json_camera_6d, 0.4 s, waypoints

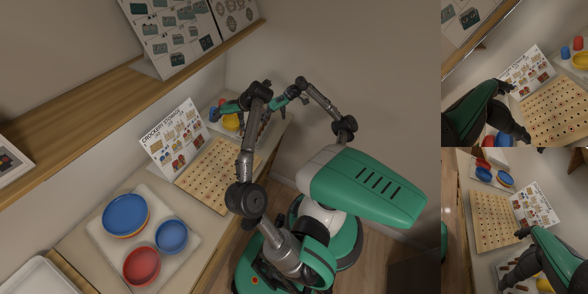R 280 -147 1098, 0 63 77, -98 15 -12, 96, tips 15 -12 123, 24 105 124, 6 106 125, -10 40 66, -22 39 60. L 40 -98 840, -4 66 75, 83 44 -34, 96, tips 15 12 123, 21 -106 124, 4 -106 125, -13 -107 122, -28 -104 102. Base. Camera 1895, 4 -65 -75
{"right": {"position": [0.280, -0.147, 1.098], "rotation": [0.196, 0.758, -0.623, -0.981, 0.153, -0.123], "gripper": 0.096, "thumb": [0.015, -0.012, 0.123], "index": [0.024, 0.105, 0.124], "middle": [0.006, 0.106, 0.125], "ring": [-0.010, 0.040, 0.066], "little": [-0.022, 0.039, 0.060]}, "left": {"position": [0.040, -0.098, 0.840], "rotation": [0.552, -0.615, 0.564, 0.833, 0.435, -0.341], "gripper": 0.096, "thumb": [0.015, 0.012, 0.123], "index": [0.021, -0.106, 0.124], "middle": [0.004, -0.106, 0.125], "ring": [-0.013, -0.107, 0.122], "little": [-0.028, -0.104, 0.102]}, "base": [0.000, 0.000, 0.000]}

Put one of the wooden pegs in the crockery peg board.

{"right": {"position": [0.311, -0.139, 1.183], "rotation": [0.303, 0.725, -0.618, -0.937, 0.106, -0.334], "gripper": 0.096, "thumb": [0.015, -0.012, 0.123], "index": [0.023, 0.106, 0.124], "middle": [0.006, 0.106, 0.125], "ring": [-0.010, 0.040, 0.066], "little": [-0.021, 0.039, 0.059]}, "left": {"position": [0.040, -0.098, 0.840], "rotation": [0.552, -0.614, 0.564, 0.833, 0.436, -0.341], "gripper": 0.096, "thumb": [0.015, 0.012, 0.123], "index": [0.021, -0.106, 0.124], "middle": [0.004, -0.106, 0.125], "ring": [-0.013, -0.107, 0.122], "little": [-0.028, -0.104, 0.102]}, "base": [0.000, 0.000, -0.001]}
